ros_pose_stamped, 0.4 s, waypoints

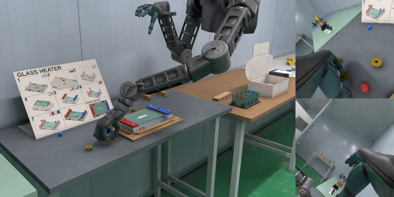R 419 41 449, 46 54 -70, 44 54 71, 96, tips 15 -12 123, 21 106 124, 4 106 125, -13 107 122. L 652 342 14, 0 0 -100, -95 -30 0, 10, tips 18 -29 106, 18 -64 108, 6 -44 67, -10 -41 59. Base. Camera 746 1420 546, -22 -92 -31, -97 24 0
right_pose: {position: {x: 0.4194, y: 0.0413, z: 0.4488}, orientation: {x: 0.312, y: 0.868, z: 0.361, w: 0.136}}
right_gripper: {position: 0.0960}
right_thumb: {thumb_x: 0.0150, thumb_y: -0.0120, thumb_z: 0.1231}
right_index: {index_x: 0.0211, index_y: 0.1057, index_z: 0.1242}
right_middle: {middle_x: 0.0040, middle_y: 0.1063, middle_z: 0.1253}
right_ring: {ring_x: -0.0125, ring_y: 0.1067, ring_z: 0.1216}
left_pose: {position: {x: 0.6525, y: 0.3421, z: 0.0142}, orientation: {x: 0.807, y: -0.591, z: -0.002, w: 0.000}}
left_gripper: {position: 0.0097}
left_thumb: {thumb_x: 0.0178, thumb_y: -0.0290, thumb_z: 0.1064}
left_index: {index_x: 0.0177, index_y: -0.0636, index_z: 0.1082}
left_middle: {middle_x: 0.0062, middle_y: -0.0437, middle_z: 0.0672}
left_ring: {ring_x: -0.0101, ring_y: -0.0411, ring_z: 0.0587}
base: {forward: 0.0000, left: 0.0000, turn_left: 0.000}

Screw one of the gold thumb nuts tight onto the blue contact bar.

right_pose: {position: {x: 0.4197, y: 0.0414, z: 0.4480}, orientation: {x: 0.312, y: 0.868, z: 0.361, w: 0.136}}
left_pose: {position: {x: 0.6259, y: 0.3177, z: 0.0942}, orientation: {x: 0.837, y: -0.548, z: -0.001, w: 0.001}}
left_gripper: {position: 0.0000}
left_thumb: {thumb_x: 0.0183, thumb_y: -0.0343, thumb_z: 0.1041}
left_index: {index_x: 0.0191, index_y: -0.0560, index_z: 0.1049}
left_middle: {middle_x: 0.0062, middle_y: -0.0437, middle_z: 0.0632}
left_ring: {ring_x: -0.0101, ring_y: -0.0417, ring_z: 0.0562}
base: {forward: 0.0004, left: 0.0002, turn_left: 0.000}
